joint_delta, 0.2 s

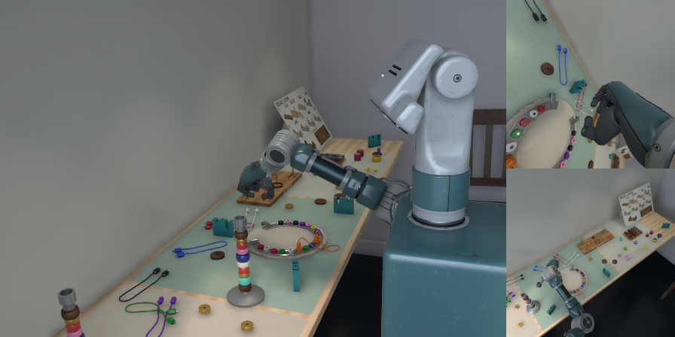R joints 27 65 -2 92 41 -77 -9, 543 -563 159, 0 -47 -88, 100 -2 1, 11, tips 17 29 107, 17 65 108, 6 43 74, -10 40 66, -21 39 59. Torso joints 623. Base. Camera 40 691 699, 36 -88 -32, -93 -36 -6

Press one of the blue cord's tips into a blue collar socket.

R499501501505500497503499t500500500i500500500m500500500r500500500l501500500 B524464502
